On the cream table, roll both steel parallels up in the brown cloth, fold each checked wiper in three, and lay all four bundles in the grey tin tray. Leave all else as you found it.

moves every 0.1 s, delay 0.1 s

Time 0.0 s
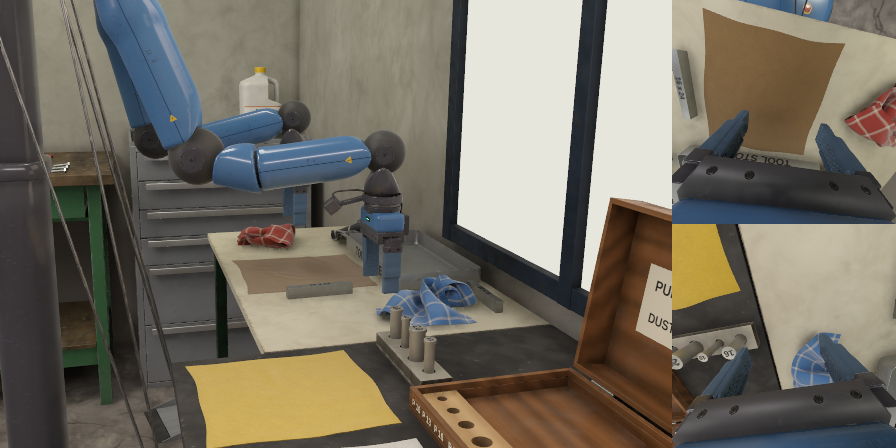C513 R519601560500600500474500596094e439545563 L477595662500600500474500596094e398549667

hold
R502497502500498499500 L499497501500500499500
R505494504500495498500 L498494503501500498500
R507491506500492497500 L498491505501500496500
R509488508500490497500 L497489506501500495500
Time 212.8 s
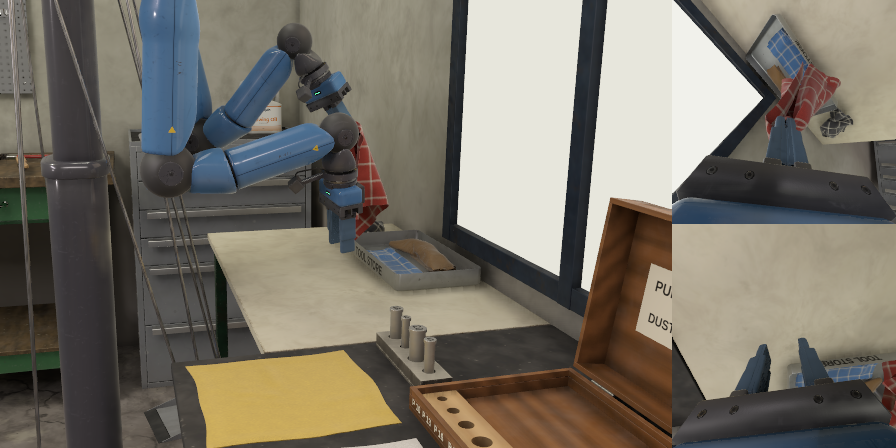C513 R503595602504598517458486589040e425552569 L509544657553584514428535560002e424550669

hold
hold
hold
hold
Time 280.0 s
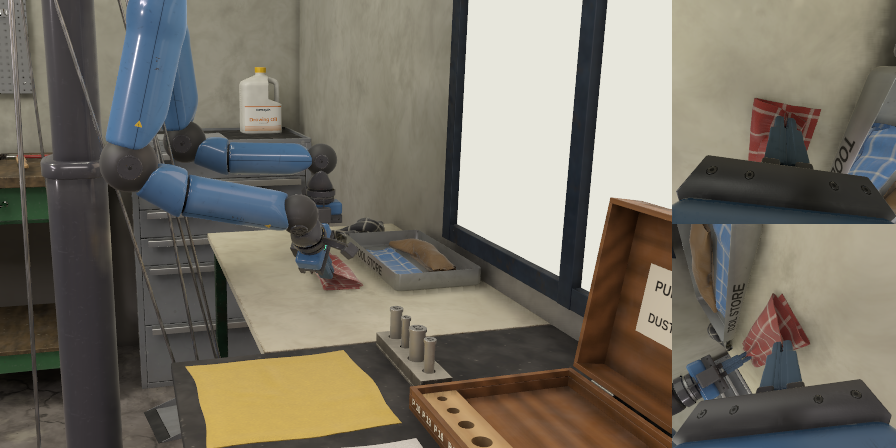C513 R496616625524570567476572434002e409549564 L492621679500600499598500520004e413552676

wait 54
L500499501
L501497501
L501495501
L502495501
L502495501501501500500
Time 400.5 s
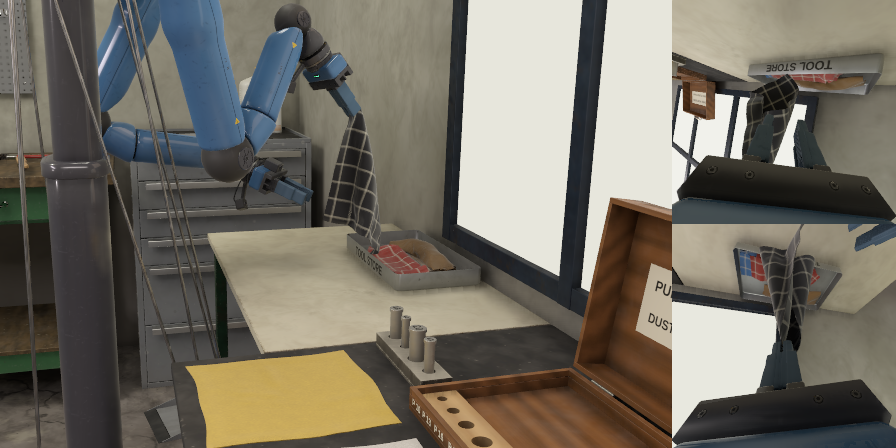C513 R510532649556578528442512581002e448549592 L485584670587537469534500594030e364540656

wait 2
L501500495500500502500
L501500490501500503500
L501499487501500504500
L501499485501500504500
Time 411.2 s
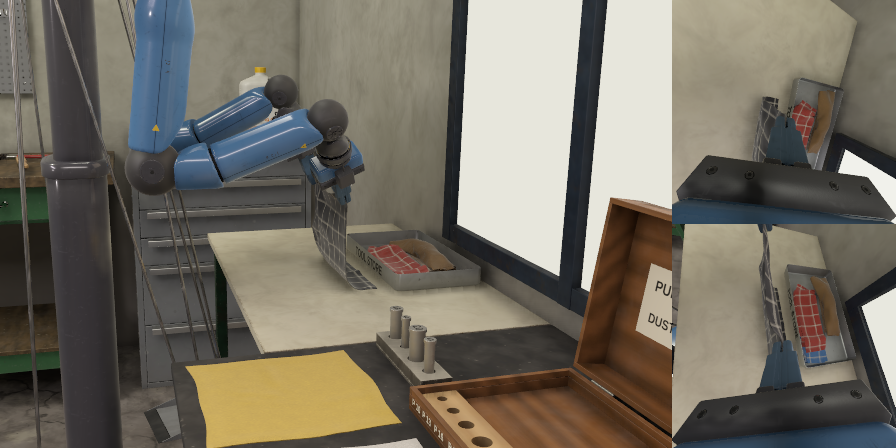C513 R503575620515575565589461524002e418551569 L488576676531590530589461524002e397552678

R486514496499500503500 L486514495499500503500
R487514496499500503500 L486513496499500503500
R489511496 L488511497499500502500
R491508497499500502500 L491508497499500502500
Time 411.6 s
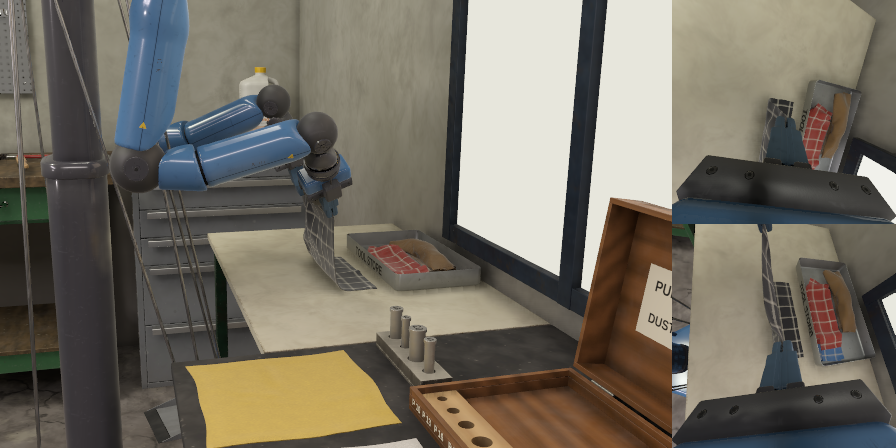C513 R497581618511576564591466525002e412549568 L481582675527592529591466525002e392551680

R495504499 L496504498
hold
R500500500 L500500500
hold
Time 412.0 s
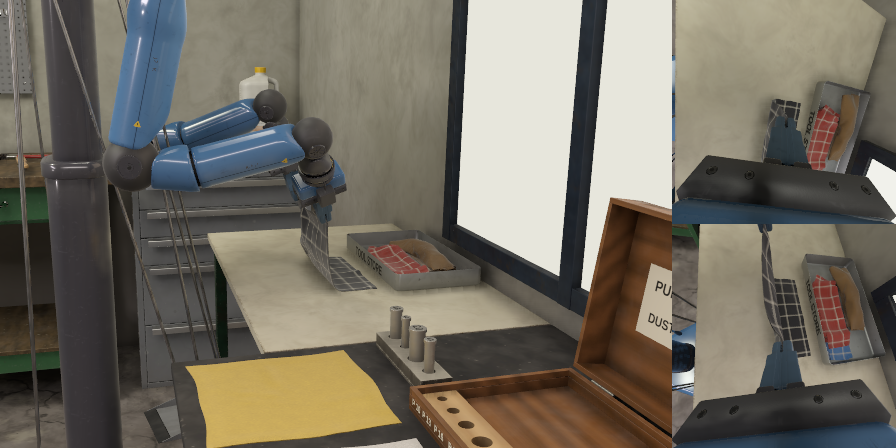C513 R494583617510577563591467525002e410549568 L479584674525592528591467525002e390551680

hold
hold
hold
hold
R504500501500500501500 L504500502500500501500
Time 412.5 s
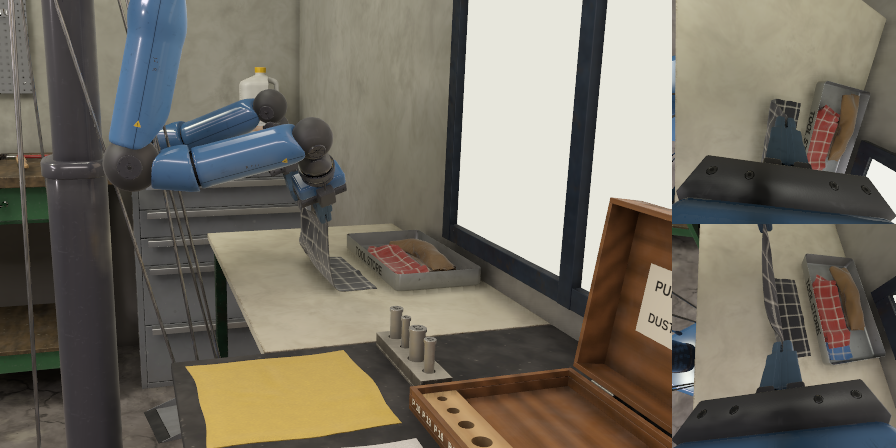C513 R494583617510577563591467525002e410549568 L479584674525592528591467525002e390551680

R509501503500500502500 L507500504500500502500
R512501505500500503500 L510500505499500503500
R514501505499500503500 L513501505499500503500
R516502505499500504500 L516502505499500503500
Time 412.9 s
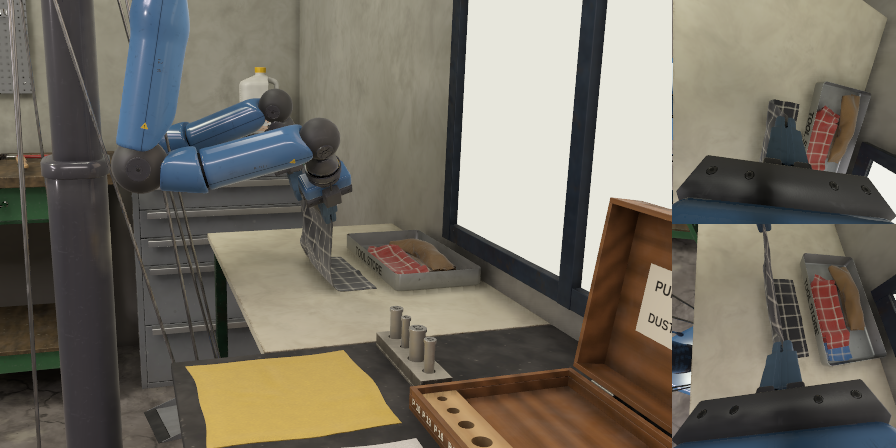C513 R497584619508577564592470525002e415550568 L482584675523593528592470525002e394551679

R517503506499500505500 L517504505499500504500
R516506505498500505500 L516506505499500505500
R515508504498500504500 L515508505498500505500
R514510504499500504500 L514510504498500504500
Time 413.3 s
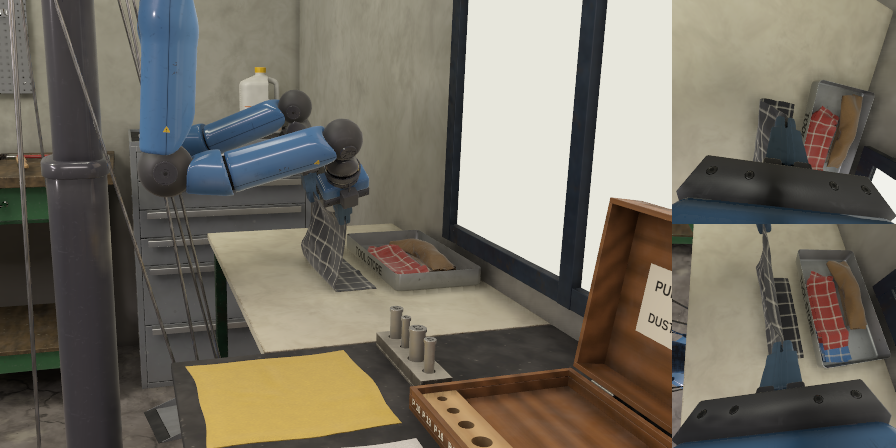C513 R505586621502578562594477526002e425552570 L489586677517595527594476526002e403552676

R513512504499500504500 L513512504499500504500
R512514504498500504500 L512513504499501504500
R512514504498501504500 L511513504499500504500
R512513504499501504500 L512513503499500504500
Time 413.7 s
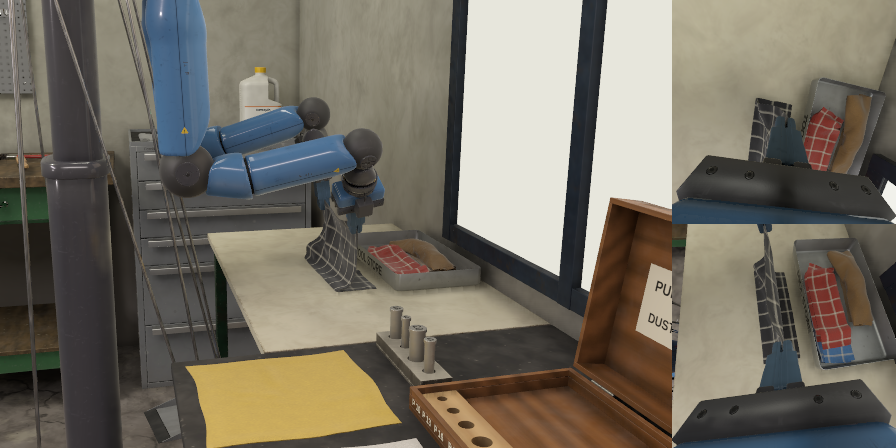C513 R511591622497579561595483526002e434552572 L495592679510596525595483525002e411552675

R512512503499500504500 L512513503498500504500
R512513503498500504500 L512513504498500504500
R512513504498500504500 L512513504499500504500
R512512504499500503500 L511512504499500504500
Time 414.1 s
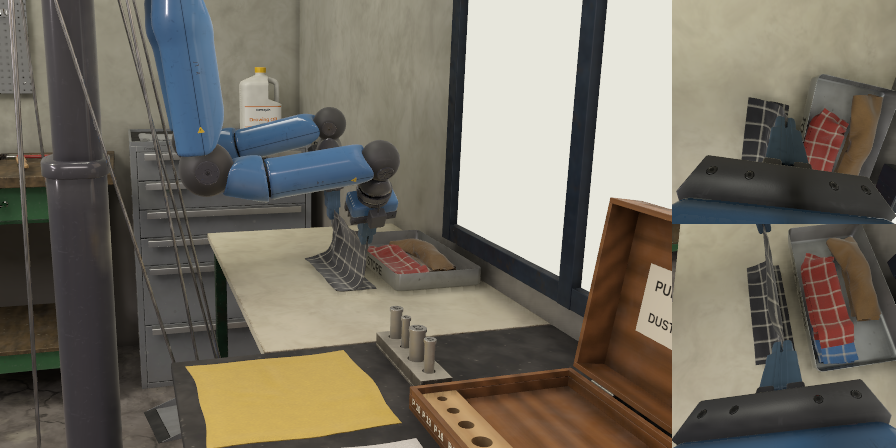C513 R516597624492580559596490526002e442552573 L500598680504597523596490526002e419551674

R511511503499500503500 L510511503499500503500
R508509502499500503500 L509509502499500502500
R506506502499500502500 L506506502499500502500
R503503501 L503503501
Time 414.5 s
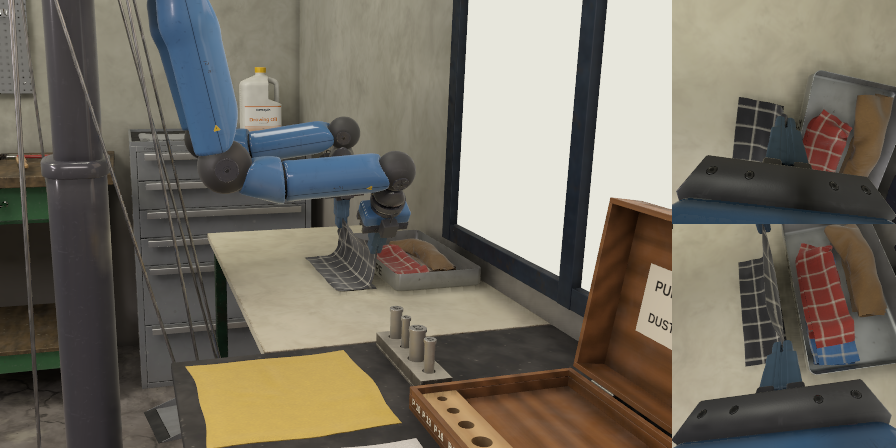C513 R521602625488580558596495526002e450551575 L505603682499598522596495526002e426550674

hold
hold
hold
R499501499502500498500 L499501500501500497500
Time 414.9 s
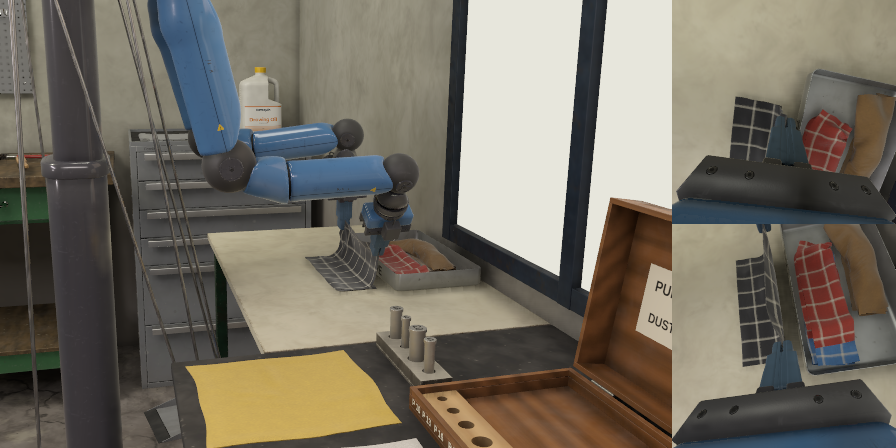C513 R522603625488581558596496526002e451550575 L506604682498598521596496526002e427550674

R498503499505500495500 L498503500502500494500
R496504499506500493500 L496504499503500492500
R495503499507499492500 L496504499503500491500
R494504499507499491500 L495505499503500490500
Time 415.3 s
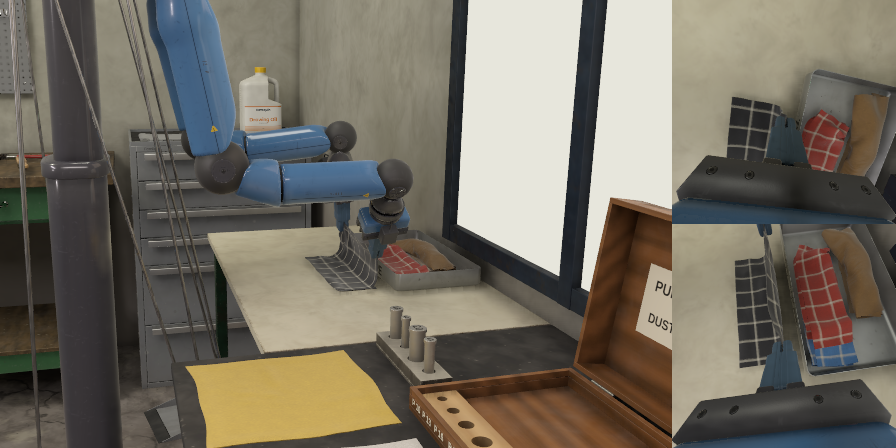C513 R521604625493578562596488526002e447551574 L505605682506597523596488526002e422551674

R494505499506500491500 L495506499503500490500
R494505498505500491500 L494507498503500490500
R493506497504500491500 L493507498503500490500
R491508497503500490500 L492507498503500490500
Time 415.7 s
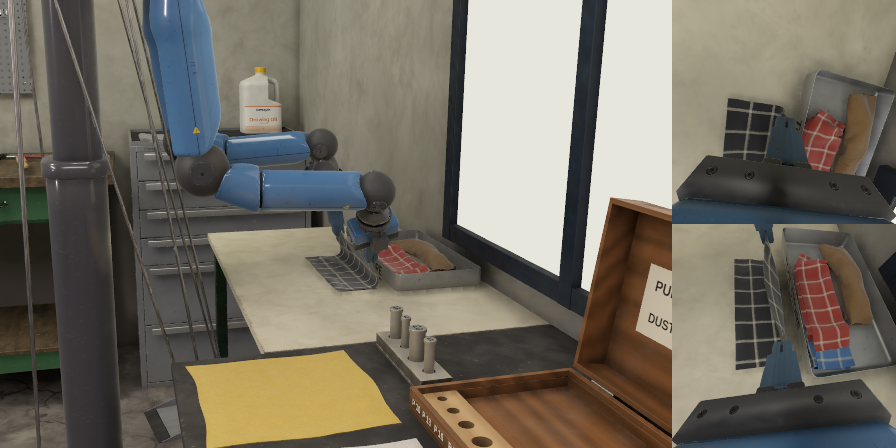C513 R518606625503572569593473525002e439552572 L503608681520594527593472525002e412552675

R490508497503500490500 L490507497503500490500
R490507497503500490500 L490507497503500490500
R491507497503500490500 L490508497503500490500
R491508498503500490500 L491508497503501490500
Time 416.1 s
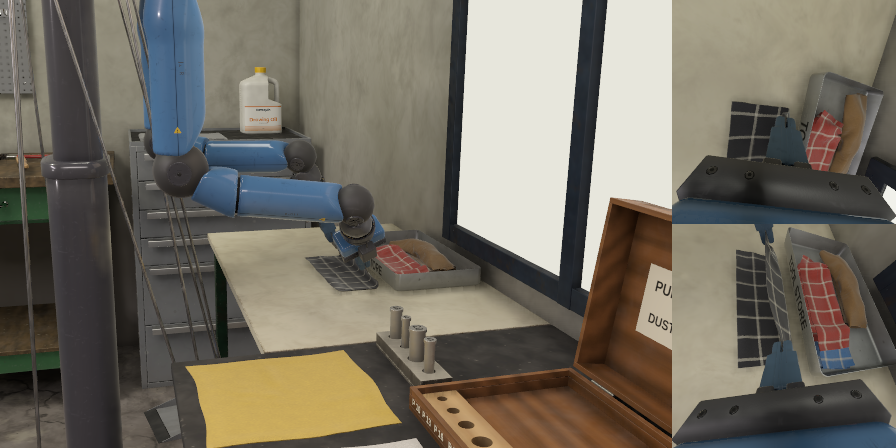C513 R514610623513568572587458524002e429552571 L499611680535589531587458524002e400552677

R491508497503500490500 L492507497503501490500
R491508497503500490500 L492507498503500490500
R491508497503500490500 L491508498503500490500
R491507497503500491500 L491508497503500490500
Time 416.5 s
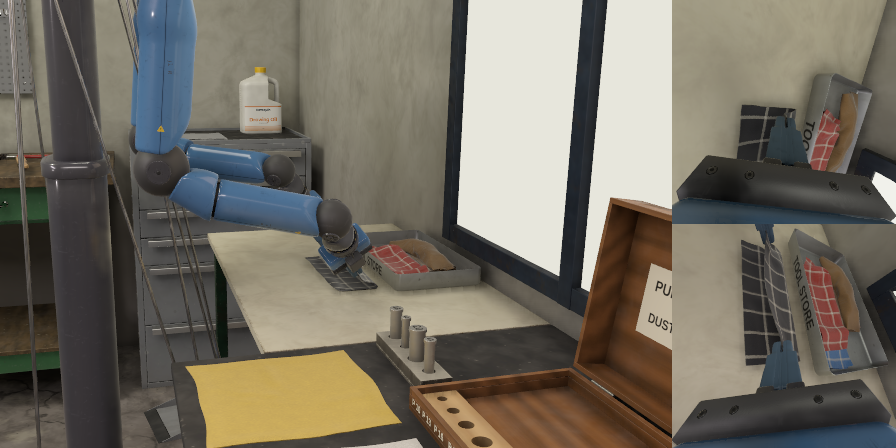C513 R510614622524562574580444522002e421551570 L495614679548581534580444521002e391551679

R491506498503500491500 L491506497503500491500
R492506498503500491500 L492505498503500492500
R492505497503500492500 L493505498503500492500
R494504498502500493500 L494504498502500493500
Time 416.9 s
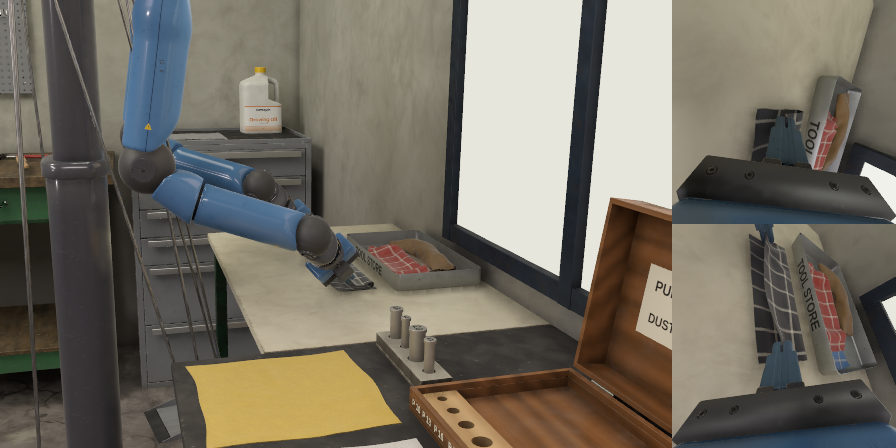C513 R506617621532555577571432520002e415550570 L491617678559572538571432519002e386550683

R495503499502501494500 L494503498502500494500
R497501499
L499500500500500499500
R500500500
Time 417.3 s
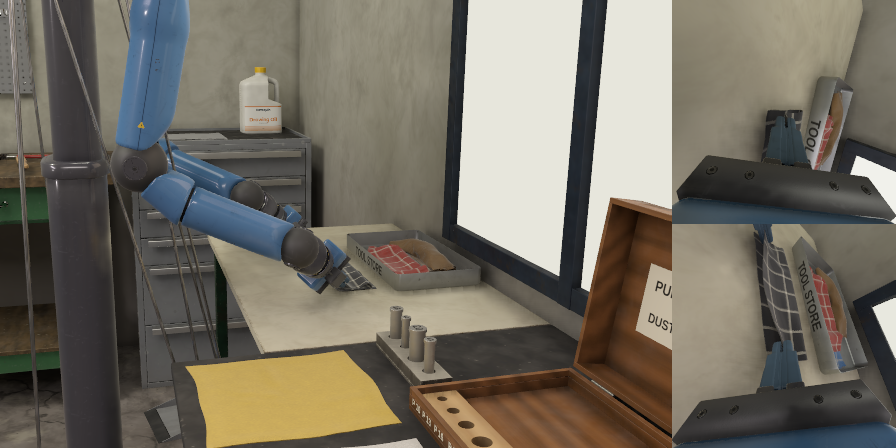C513 R504618621537550578565426517002e413550570 L489619677565565539565426517002e384549686

hold
L501500500
R500499500500499500511 L501500500500500500511
L500499500
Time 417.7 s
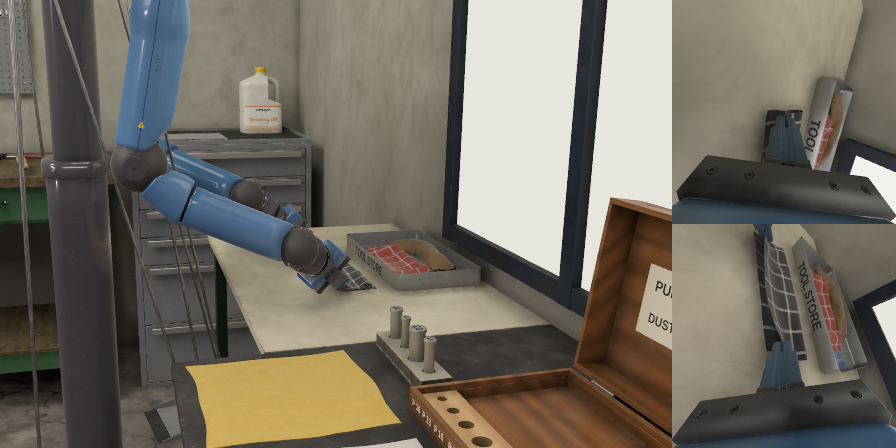C513 R504618621537551578565426517002e413550570 L489619677565565539565426517002e384549686

R500499501
R500498501 L500499499
R500498501 L501498499
hold
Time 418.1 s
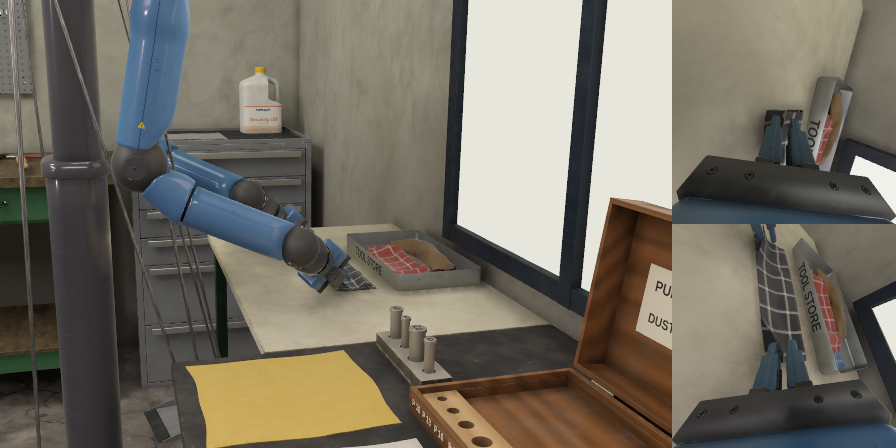C513 R504618621536551578565426518013e413550570 L489619677565565539565426517013e384549686

hold
R500499500
hold
hold
